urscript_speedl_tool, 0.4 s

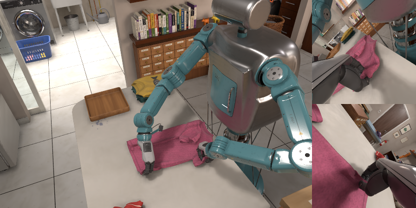R -101 886 678, -18 98 -8, 21 -4 -98, 1, tips 16 43 119, 20 57 123, 4 60 122. L 165 885 711, 0 100 0, 41 0 -91, 4, tips 16 -42 120, 20 -59 123, 4 -63 123. Base. Camera 899, -4 61 79, 100 7 0

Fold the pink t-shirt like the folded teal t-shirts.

speedl(in_tool([0.000, -0.008, 0.005, 0.00, 0.00, 0.00]), a=5) # right
rq_move(255) # right
set_thumb([0.002, 0.011, -0.003]) # right
set_index([-0.001, -0.011, -0.004]) # right
set_middle([0.000, -0.010, -0.001]) # right
speedl(in_tool([0.000, -0.008, 0.004, 0.00, 0.00, 0.00]), a=5) # left
rq_move(255) # left
set_thumb([0.000, -0.008, -0.004]) # left
set_index([0.000, 0.013, -0.004]) # left
set_middle([0.000, 0.013, -0.003]) # left
set_base([0.000, 0.000, 0.000])
